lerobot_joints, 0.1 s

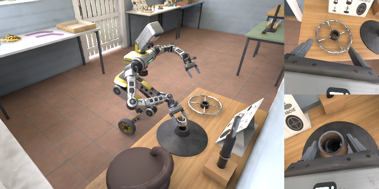R joints 32 51 -49 109 3 -78 -101, 533 -334 146, 72 -40 -57, -48 -88 0, 87. L joints 54 74 -57 127 58 -51 -148, 477 233 260, 67 -31 -67, -42 -91 0, 110. Torso joints 97. Base. Camera 759 -1369 1094, -39 73 -56, 89 46 -3
{"right_j1.pos": 32.2, "right_j2.pos": 50.7, "right_j3.pos": -49.4, "right_j4.pos": 108.7, "right_j5.pos": 2.5, "right_j6.pos": -77.7, "right_j7.pos": -101.2, "right_grip.pos": 79, "left_j1.pos": 54.1, "left_j2.pos": 74.1, "left_j3.pos": -56.9, "left_j4.pos": 126.8, "left_j5.pos": 58.1, "left_j6.pos": -51.2, "left_j7.pos": -147.8, "left_grip.pos": 100, "t1.pos": 97.4, "forward.pos": 0.0, "left.pos": 0.0, "turn_left.pos": 0.0}

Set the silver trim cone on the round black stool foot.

{"right_j1.pos": 32.4, "right_j2.pos": 49.6, "right_j3.pos": -49.9, "right_j4.pos": 104.8, "right_j5.pos": 1.6, "right_j6.pos": -74.6, "right_j7.pos": -101.1, "right_grip.pos": 70, "left_j1.pos": 54.1, "left_j2.pos": 74.1, "left_j3.pos": -56.9, "left_j4.pos": 126.8, "left_j5.pos": 58.1, "left_j6.pos": -51.2, "left_j7.pos": -147.8, "left_grip.pos": 100, "t1.pos": 97.5, "forward.pos": 0.0, "left.pos": 0.0, "turn_left.pos": 0.0}
